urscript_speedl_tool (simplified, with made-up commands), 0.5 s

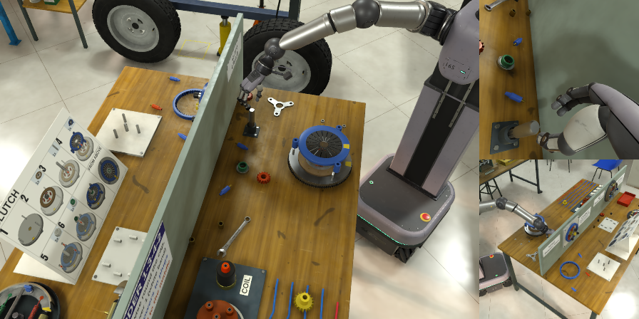R 38 1089 1142, 0 100 0, -85 0 -53, 36, tips 13 15 104, 20 64 105, 5 63 105, -8 34 56. Base. Camera 1244, 0 78 63, 100 0 0

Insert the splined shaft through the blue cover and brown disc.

speedl(in_tool([0.000, -0.003, 0.076, 0.01, -0.01, 0.00]), a=5)
rq_move(140)
set_thumb([0.000, 0.000, 0.000])
set_index([0.000, 0.000, 0.000])
set_middle([0.000, 0.000, 0.000])
set_ring([0.000, 0.000, 0.000])
set_base([0.000, 0.000, 0.000])
